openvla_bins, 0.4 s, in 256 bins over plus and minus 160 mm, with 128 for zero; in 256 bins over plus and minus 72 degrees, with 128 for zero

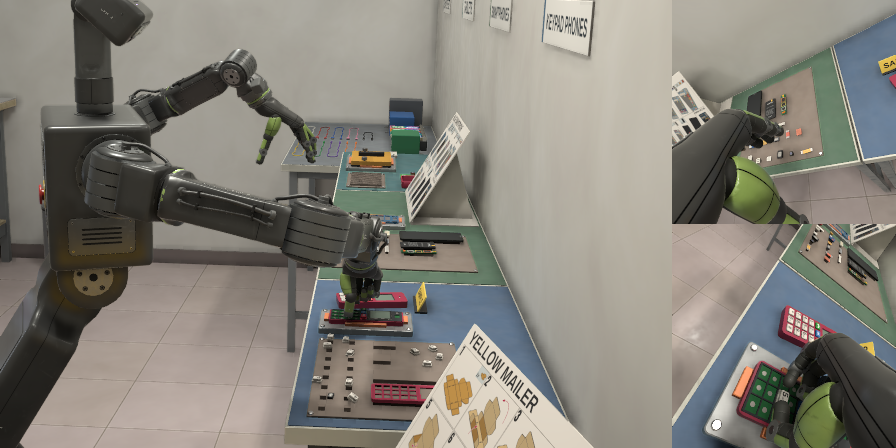R 26 175 1782, -7 96 25, 10 -24 96, 7, tips 17 31 106, 18 63 108, 6 43 73, -10 40 64, -22 40 58. L -110 -145 2040, -3 97 24, -95 5 -31, 96, tips 15 12 123, 21 -106 124, 4 -106 125, -13 -107 122, -28 -104 102. Base. Camera 1505, 3 -97 -24

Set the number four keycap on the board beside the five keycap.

128 116 121 128 128 129 13 128 128 128 128 127 128 128 128 129 128 128 129 129 128 129 128 128 128 128 128 128 255 128 128 128 128 128 128 128 128 128 128 128 128 128 128 128 128 128 128
